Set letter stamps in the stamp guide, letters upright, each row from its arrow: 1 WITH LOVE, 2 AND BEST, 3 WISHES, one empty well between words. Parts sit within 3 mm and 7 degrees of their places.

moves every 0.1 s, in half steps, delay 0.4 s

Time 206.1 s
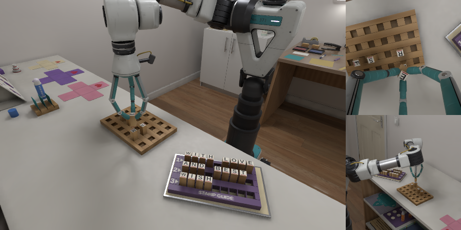C534 R472591381500600500496500400017t500486699i513507700m486507700e465502471

R589496429498582499500
R587496429498582499500
R587498429498582499500
R587498429498580499500e554490419
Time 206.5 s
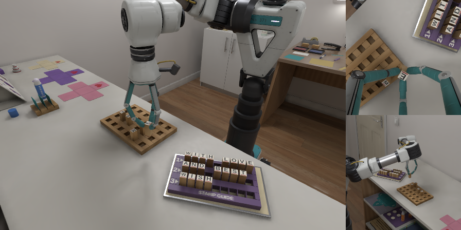C534 R486591369500600500451500413017t500486699i513507700m486507700e471498457

R587498429498576499500e561488418
R589498429498574499500
R589498429500572500500
R589498429500568500500
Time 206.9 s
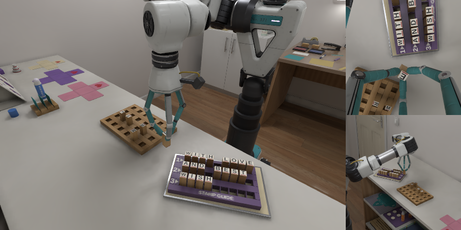C534 R500591357500600500417500445017t500486699i513507700m486507700e479496443

R587502427498564499500
R586506431498558499500m507499498e575510427
R577510438498552499500e568512439
R565512449498542499500e561512447
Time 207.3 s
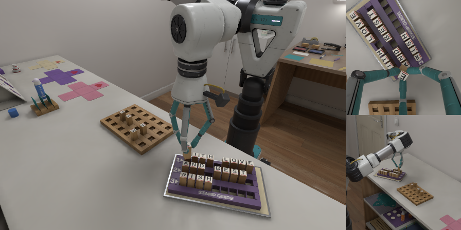C534 R514591345500600500401500484017t500486699i513507700m486507700e490494430

R541508468498528499500
hold
hold
R502498501
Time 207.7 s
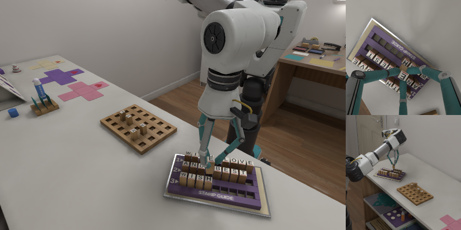C534 R527592334500600500401500515017t500486699i513507700m486508700e502495419

hold
hold
R504510501499500504500
R506522502496502505500
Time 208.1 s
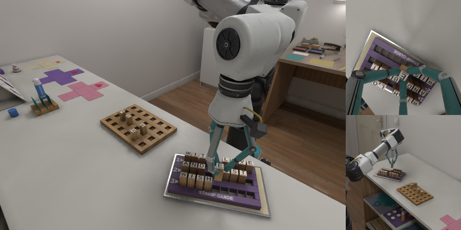C534 R530593332501600500402501521017t500486699i513507700m486508700e504496418

R508538503496502505500
R506544500
R504546501
R503540499
R502536501
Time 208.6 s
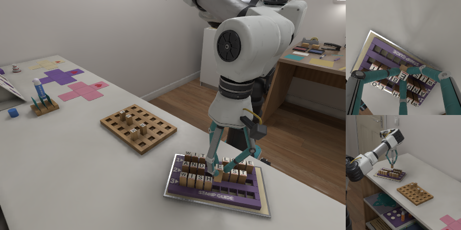C534 R530595332499600499402500521017t500486699i513507700m486508700e505496418

R504532501
R504522501
R502510501
hold
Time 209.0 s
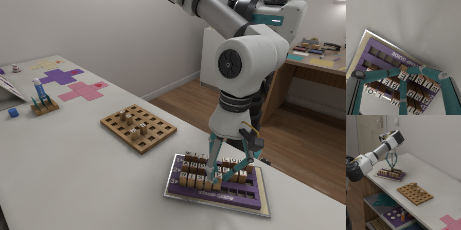C534 R530602332498600498402499522017t500486699i513507700m486508700e504499416

hold
Rt500501499i493499498m505499499
Rt500501500i498500500m502500500
Rt500499500i501500500m499500500
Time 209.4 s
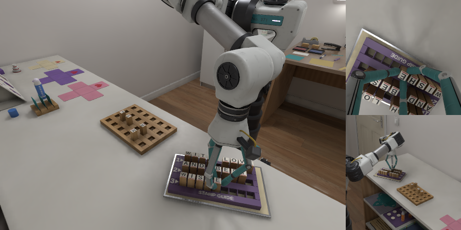C534 R530607332498600498402499522017t500486699i513507700m486508700e504502416

Rt500498500i501500500m499501500
Rt500498500i502501500m498501500
Rt500497500
Rt500496500i503502499m497502499
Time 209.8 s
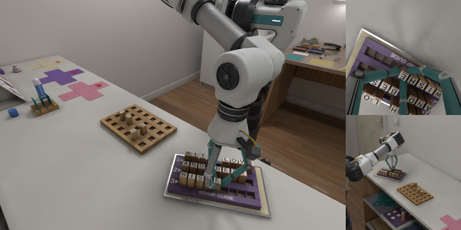C534 R530607332498600498402499522018t500486699i514508700m486508700e504502416

Rm499501499
hold
hold
R504494501
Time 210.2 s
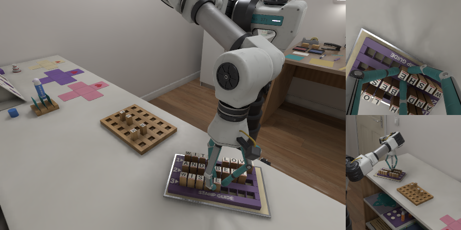C534 R530607332498600498402499522023t500483699i516509700m483509700e504502416

R502474501500498500500e506488502
R498452506500494500500
R482444521499480502500
R464448540501466503500
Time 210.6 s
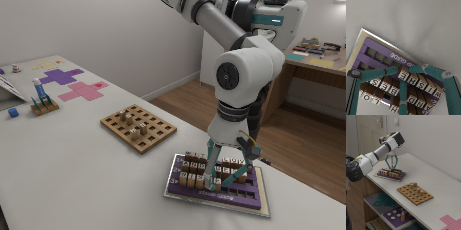C534 R530607332498600498402499522027t500480699i518510699m482510699e504502416

R448466558502452501500
R438482567502444501500e435488558
R435494570502438501500
R435496570502434501500
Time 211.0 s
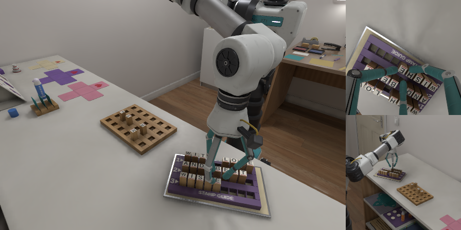C534 R528600333498600497401498516027t500480699i518510699m482510699e503498418

R436498573504430501500
R434498572504428501500
R434498572503424503500e441510570
R435498570501422503500e446510570
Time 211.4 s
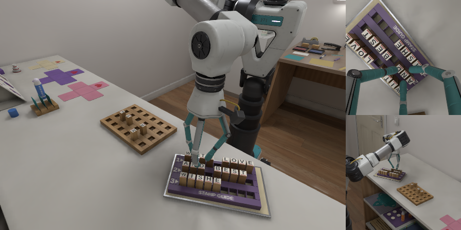C534 R516597346498600497402498478027t500480699i518510699m482510699e490495431

R435498570504420501500e449512571
R435498570504418501500e450516576
R434498572504418501500e452520576
R434498572502416501500e454520581
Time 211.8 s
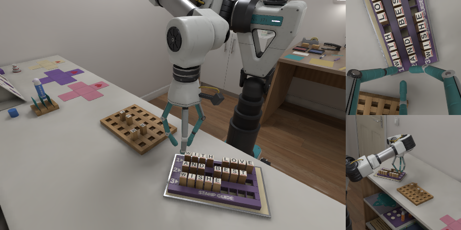C534 R505597358498600498421497439027t500480699i518510699m482510699e479496443

R434498572502416501500e459520579
R434500572502418501500e464520578
R435498570502418501500e469518576
R435498570502420501500
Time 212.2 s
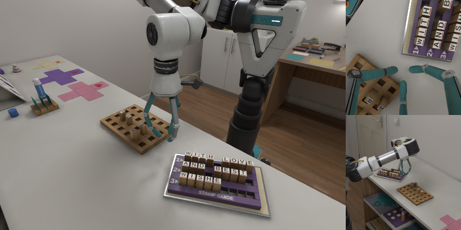C534 R493597370499600498457498410027t500480699i518510699m482510699e471498456

R435498570502422501500
R434498572502424501500
R434498572501428503500
R435498570501432503500e486518576
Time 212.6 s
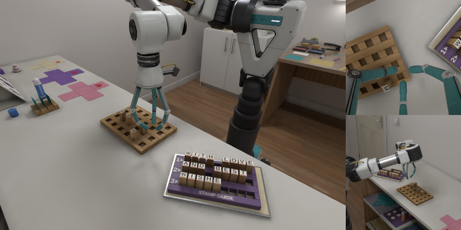C534 R482597381500600498503498400027t500480699i518510699m482510699e465501470

R437500571502436501500
R438504567502442501500
R448516558502450501500
R461526545502460501500
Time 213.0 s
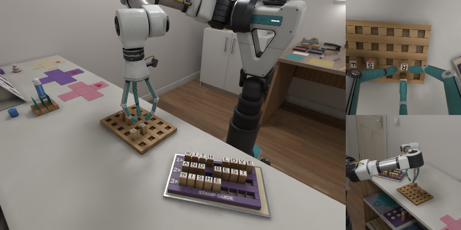C534 R472597392500600499540499408027t500480699i518510699m482510699e462504481

R478524526502474501500
hold
R499502504
hold
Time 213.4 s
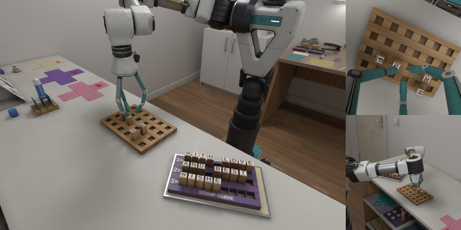C534 R461600404501600499569499428027t500480699i518510699m482510699e460509494

hold
hold
R503508499
R504518501
R504526501
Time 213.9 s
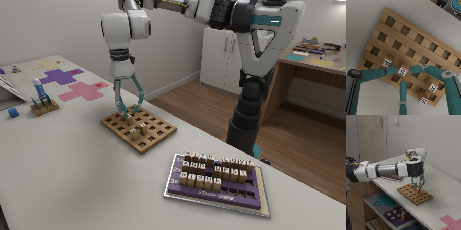C534 R459602405500600500573500432027t500480699i518510699m482510699e460510495

R502524501e499508497
R502516501e499504497
hold
hold
hold
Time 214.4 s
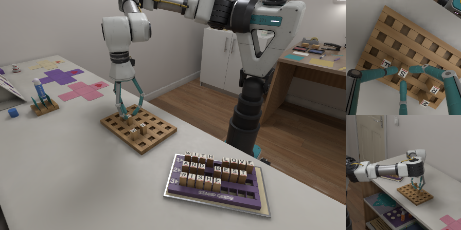C534 R459605405500600500573500432027t500480699i518510699m482510699e460511495

hold
Rt500502500i498499500m502499500
Rt500504500i496498500m504498500
Rt500504500i496498500
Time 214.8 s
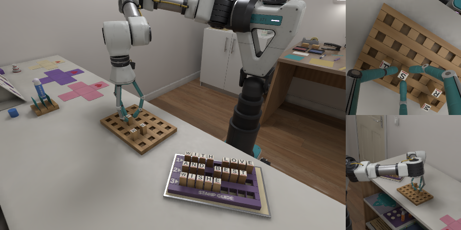C534 R459607405500600500573500432027t500480699i518510699m482510699e460511495

Rt500504500i496498500m504498500
Rt500504500i495498500m500501500
Rt500504500i499500500
Rt500502499i495497498m505497498
Rt500501499i495497498m508495498
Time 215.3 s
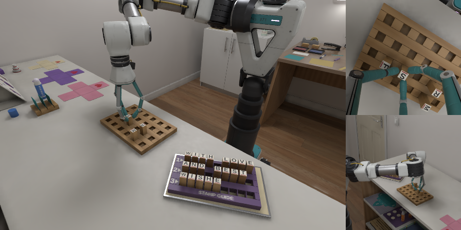C534 R459607405500600500573500432020t500484699i515508700m485508699e460511495

R504494499499502502500t500502499i493497498m509494498
R504470499m507497498
R504444499500508500500i493499498
R512420491500520500500t500503499
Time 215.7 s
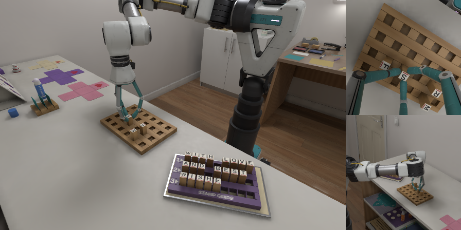C534 R459607405500600500573500432017t500487699i513507700m485508699e460511495

R521414482500534500500e508466490
R541430462500546500500m507498498e509460467
R560456445500556500500
R573478432500562500500
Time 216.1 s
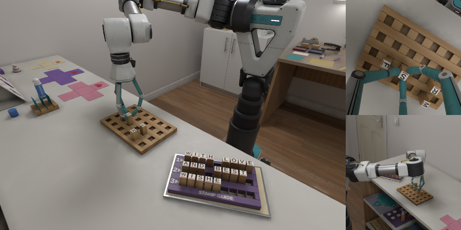C534 R459602405500600500571500430016t500487699i513507700m486507699e460509495

R577490425500566500500
R579496426500568500500e517478417
R579496426500572500500e521476416
R579496426500576500500e525476418
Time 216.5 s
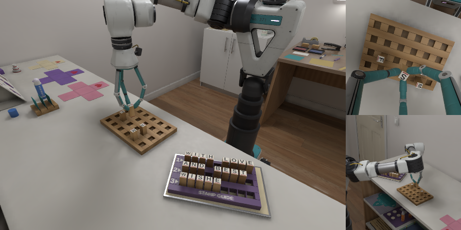C534 R466591398500600500550500413016t500487699i513507700m486508699e462502488

R579496426498578499500e528480414
R578498428498580499500e532480416
R579498426498580499500e536482417
R578498428498582499500e540482417
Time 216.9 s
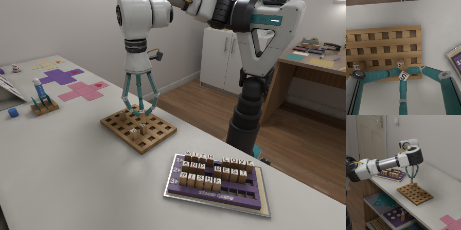C534 R479591386499600500512500401016t500487699i513507700m486508699e466498473

R577498425498582499500
R579496426498582499500
R579498426498582499500
R579498426500582500500e556490418
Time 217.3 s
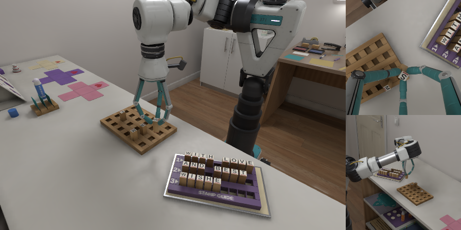C534 R491591374499600500467500406016t500487699i513507700m486508699e472494458

R578498428500580500500t500501500i492499498e562488420
R578498428500576500500e566490421
R578498428498574499500e566494426
R579498426498572499500i493499498
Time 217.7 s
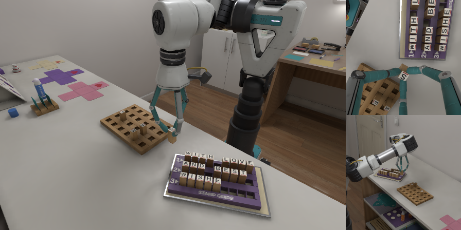C534 R504591361500600500427500431016t500487699i513507700m486508699e480492444

R579498426498568499500
R579500426498564499500
R576504429498558499500
R569510435500550500500e575518437
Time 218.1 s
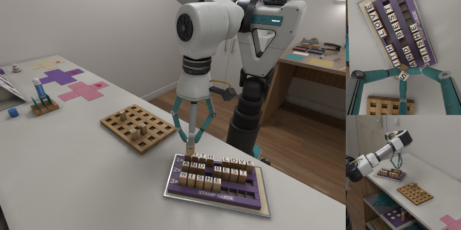C534 R517591349500600501405500469017t500487699i513507700m486507699e492490431

R559514447499542502500e565520447
R540510465499528502500m508498498e544516465
Re521510482
hold
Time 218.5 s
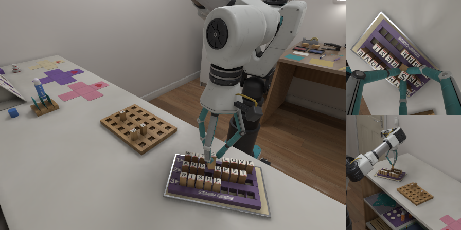C534 R529591336501600500400500506017t500487699i513507700m486507699e504492419

hold
R502498501498500499500
hold
hold
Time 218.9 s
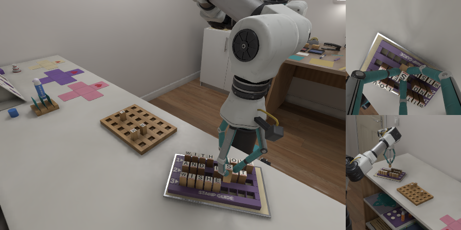C534 R535593331500600501402500521017t500487699i513507700m486508700e510494415

hold
R504508499503496503500
R507520498506492506500
R507538498
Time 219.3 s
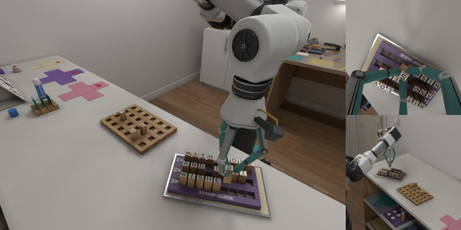C534 R535593331500600500402500521017t500487699i513507700m486508700e510493415

R507546498
R504546501
R502540501
R504536501
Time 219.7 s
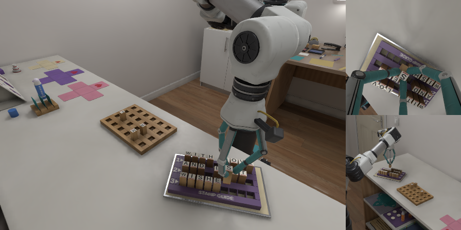C534 R535594331499600501402499520017t500487699i513507700m486508700e511495414

R502532501
R502522501
hold
hold
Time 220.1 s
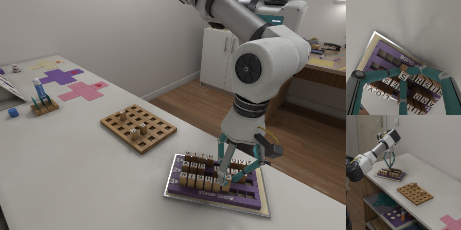C534 R536603330498600503402497518017t500487699i513507700m486508700e512500412

R504498501
hold
hold
Rt500501500i497499499m504499499
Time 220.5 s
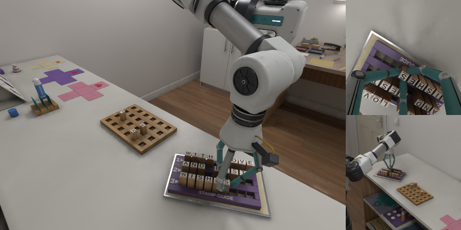C534 R536607330498600503402497518017t500487699i513507700m486508700e511502411

Rt500499500i500500501m500500501
Ri501501500m499500500
Rt500498500i501501500m499501500
Rt500497500i502501499m498501499
Rt500497500i502502500m498502500
Rt500497500i503502500
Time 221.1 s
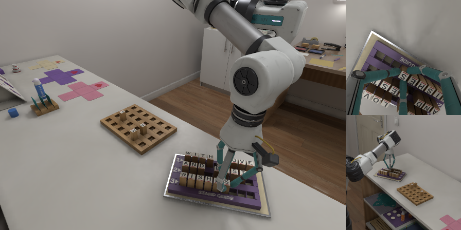C534 R536607330498600502402497518018t500486699i514507700m485508700e511502411

Ri502501500m499501500
R502484501t500498501e505494498
R502460501e506482502
R509430503t500499500e507464511
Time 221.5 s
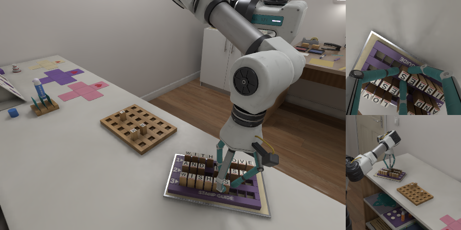C534 R536607330498600502402497518024t500483699i516509700m483509700e511502411

R520402509498500499500e503452516
R537390515499500497500e507442522
R557394524499500497500
R567414528499500497500
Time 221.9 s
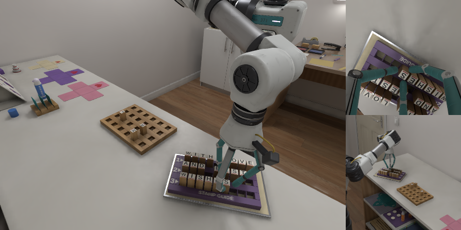C534 R536603330498600503402497518027t500480700i518510700m482510700e512498412

R567436528499500497500
R550458522499500497500
R530476513
hold
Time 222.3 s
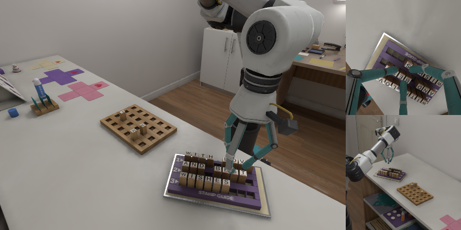C534 R542586333499600501402498518027t500480699i518510700m482510700e513488416

hold
hold
hold
hold
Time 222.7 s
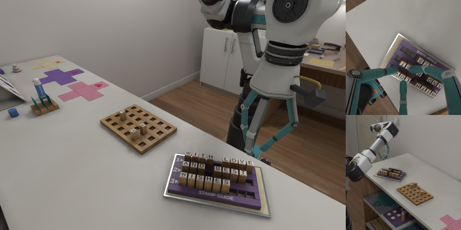C534 R549580336500600500402500518027t500480699i518510700m482510700e514484418

hold
hold
hold
hold
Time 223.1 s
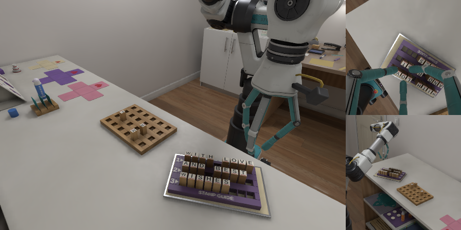C534 R549580336500600500402500518027t500480699i518510700m482510700e514484418

hold
hold
hold
hold
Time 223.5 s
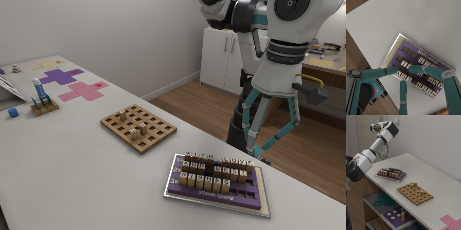C534 R549580336500600501402500518027t500480699i518510700m482510700e514484418

done
